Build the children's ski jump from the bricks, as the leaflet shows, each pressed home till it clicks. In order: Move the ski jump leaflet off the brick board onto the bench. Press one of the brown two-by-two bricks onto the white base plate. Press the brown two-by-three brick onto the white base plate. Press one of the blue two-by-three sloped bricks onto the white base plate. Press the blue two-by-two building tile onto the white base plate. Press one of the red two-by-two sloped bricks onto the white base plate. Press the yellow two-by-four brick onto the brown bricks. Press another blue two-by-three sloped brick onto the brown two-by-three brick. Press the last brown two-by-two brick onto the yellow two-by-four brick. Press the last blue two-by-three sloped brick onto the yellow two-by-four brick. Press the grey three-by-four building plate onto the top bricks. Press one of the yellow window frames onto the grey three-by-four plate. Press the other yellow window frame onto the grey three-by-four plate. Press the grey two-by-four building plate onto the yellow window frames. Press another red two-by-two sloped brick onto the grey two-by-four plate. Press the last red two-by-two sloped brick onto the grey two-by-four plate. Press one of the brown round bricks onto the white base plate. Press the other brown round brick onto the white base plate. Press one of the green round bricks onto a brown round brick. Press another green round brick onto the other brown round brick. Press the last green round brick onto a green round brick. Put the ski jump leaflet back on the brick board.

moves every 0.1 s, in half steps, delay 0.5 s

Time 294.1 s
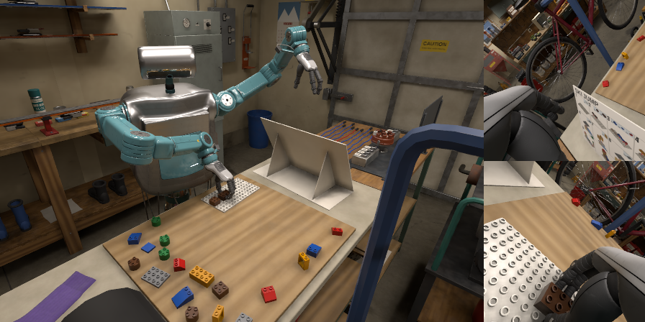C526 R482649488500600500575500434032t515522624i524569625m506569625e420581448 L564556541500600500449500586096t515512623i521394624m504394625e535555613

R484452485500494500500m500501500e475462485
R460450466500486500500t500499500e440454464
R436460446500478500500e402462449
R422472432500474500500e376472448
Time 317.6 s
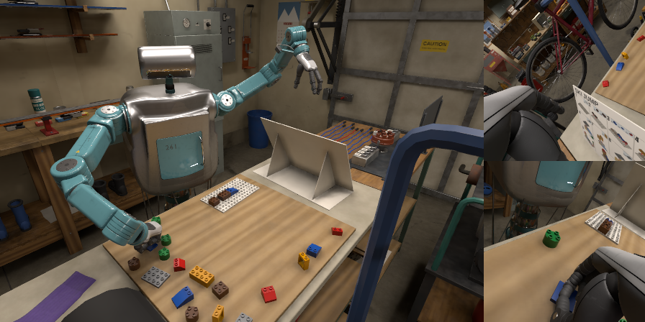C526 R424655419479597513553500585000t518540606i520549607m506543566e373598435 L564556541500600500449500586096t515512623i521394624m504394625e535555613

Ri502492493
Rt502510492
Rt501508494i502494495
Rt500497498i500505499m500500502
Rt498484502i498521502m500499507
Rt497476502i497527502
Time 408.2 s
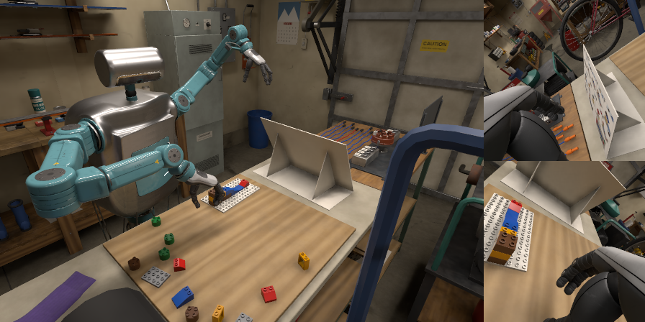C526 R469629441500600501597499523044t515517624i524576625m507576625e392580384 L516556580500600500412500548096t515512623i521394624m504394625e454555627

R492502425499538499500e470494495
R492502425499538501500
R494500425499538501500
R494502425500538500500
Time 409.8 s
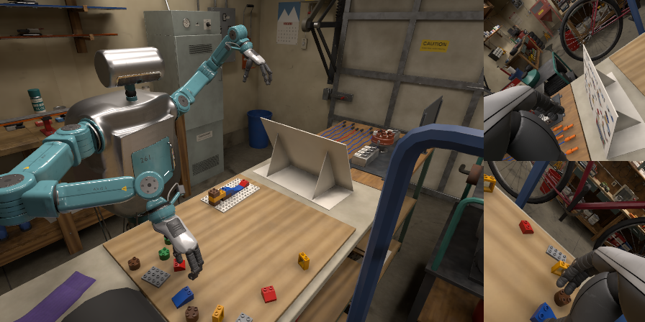C526 R463633377500600500565500424044t515517624i524576625m507576625e375581380 L516556580500600500412500548096t515512623i521394624m504394625e454555627

hold
hold
R497518503
R493538507
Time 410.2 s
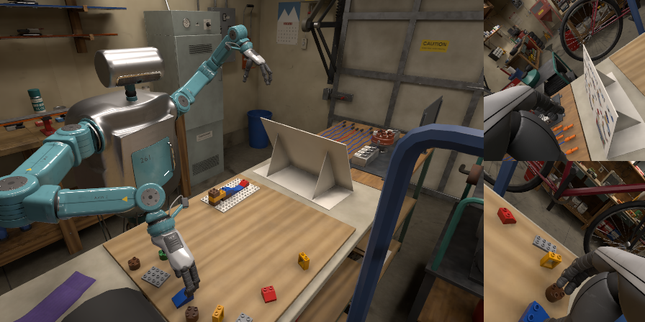C526 R462638373500600500560500420044t515517624i524576625m507576625e375583380 L516556580500600500412500548096t515512623i521394624m504394625e454555627

R493548507
R496546504t501503500i500498500m500497500
R497538503t501505500i500495500m500495500
R499528501
Rt500504500i500495500m500496500
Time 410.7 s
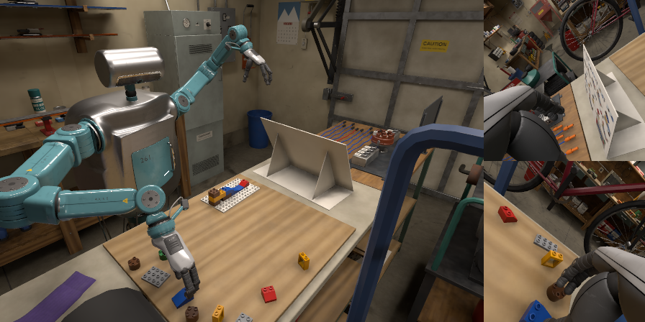C526 R462641373500600500560500420044t515517624i524576625m507576625e375584380 L516556580500600500412500548096t515512623i521394624m504394625e454555627

Rt500504500i500496500m500496500
R497516500i500496500m500497501
Rt500504500i500496500m500498501
Rt500499500i500495500m500504501
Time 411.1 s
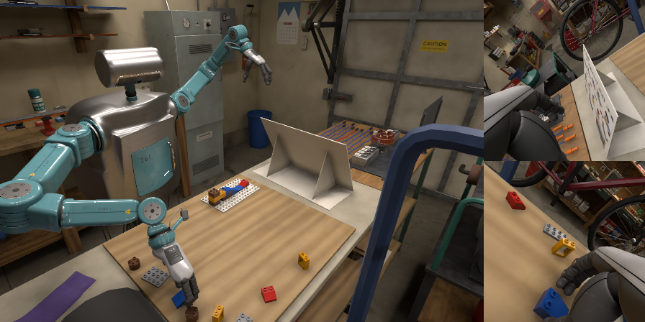C526 R461648374501600500560499420037t515520624i524573625m506572625e375587381 L516556580500600500412500548096t515512623i521394624m504394625e454555627

Rt500506499i500497499m500500501
Ri499498499
Rt501509498i499497499m500499500
Rt501507499
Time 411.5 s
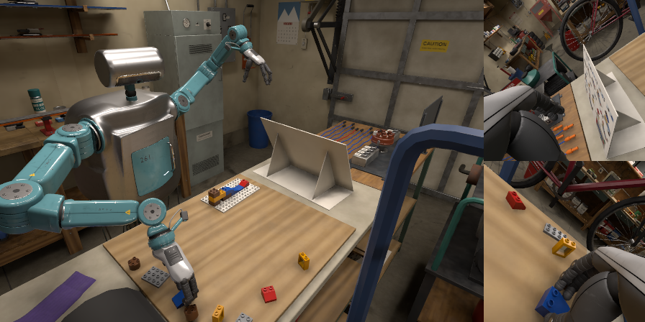C526 R461649374501600498560498420028t515524624i524568625m506565624e375587381 L515556580500600500412501548096t515512623i521394624m504394625e454555627

hold
hold
Rm500500501
hold
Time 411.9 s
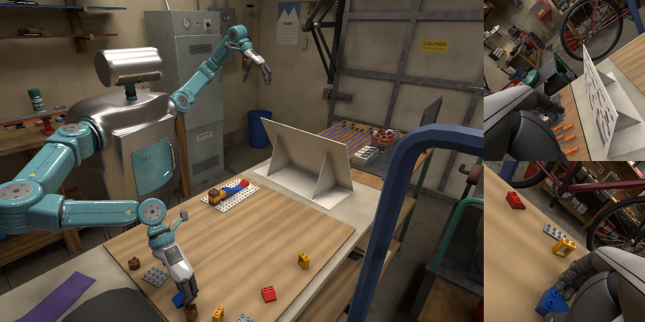C526 R461649374501600498560498420027t515524624i524567625m506565624e375587381 L515556580500600500412501548096t515512623i521394624m504394625e454555627

hold
R500492506503494503500
R500472514503488503500
R505464526503476500500
R505470537501468501500t500508498i500495499m500497499e490482498
R506478544501462501500e490484498
R508484545500460500500t501510498i499493499m500496499e494490500
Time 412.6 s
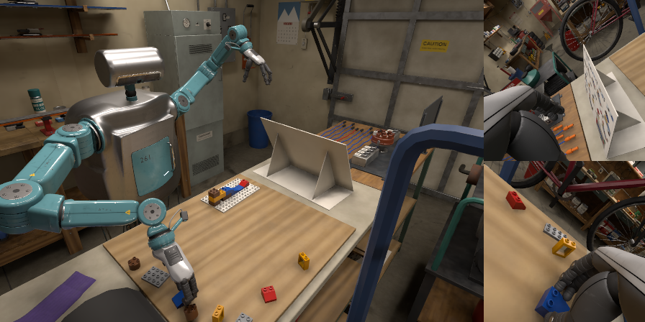C526 R461648375500600499561499421027t515525624i524568625m506565624e374587381 L516556580500600500412500548096t515512623i521394624m504394625e454555627

R508488545500460500500
R506488544500462500500t501512497i499492498m500494498
R506490544501462499500t502513497
R506490544501462499500t502514497i499491498m500493498
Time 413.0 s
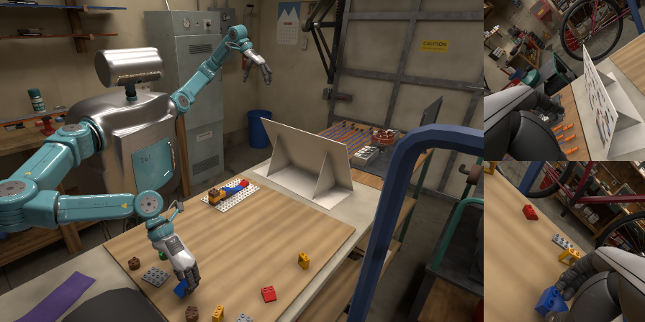C526 R462643381500600500574500433026t515526624i524568625m506565625e372584380 L515556580500600500412501548096t515512623i521394624m504394625e454555627

R506492544501460501500t502516496
R508492545501460501500t502517496i498491498m499492497
R508494545500460500500
R506494544500462500500t502518495i498489497m499491496
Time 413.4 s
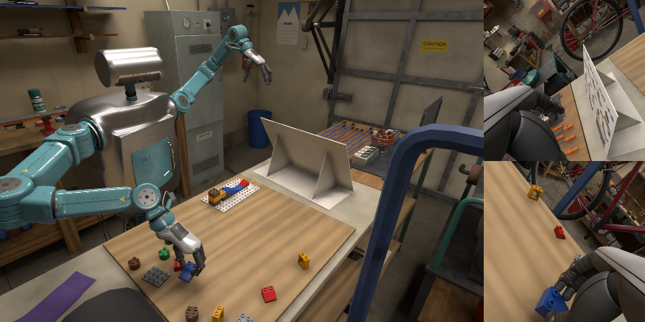C526 R463640390500600499590500457025t515526624i524567626m506565625e371583380 L516556580500600500412500548096t515512623i521394624m504394625e454555627

R506494544500462500500t503519495m500490496
R508494545500460500500e514492500
R508496545500460500500t503521494i499488496m500489495e521492502
R506496544501462501500
